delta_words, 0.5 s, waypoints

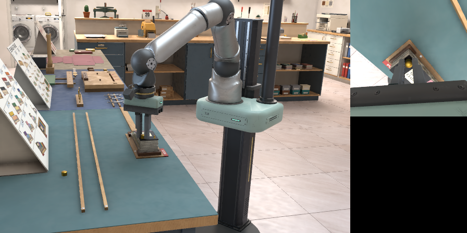R -85 400 1174, 0 100 1, -94 0 34, 14. Camera 471, 1 28 96, 100 -4 0

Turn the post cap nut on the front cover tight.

R right 0 cw 8 close 4
